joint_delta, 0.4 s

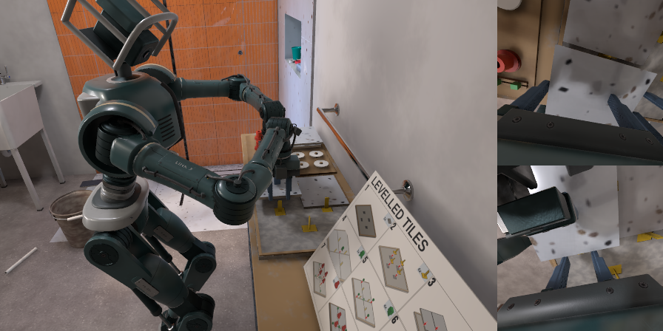R joints 71 32 -74 103 75 -102 -22, 437 -115 73, -1 -4 -100, 100 0 -1, 41. L joints 82 22 -88 98 84 -84 78, 438 21 75, 1 -10 -100, 4 -99 10, 110. Torso joints 368. Base. Camera 326 -987 635, 3 89 -46, 100 -6 -5

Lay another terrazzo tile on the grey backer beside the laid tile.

R468493489490475548488499 L465494492492469548499500 B500500500
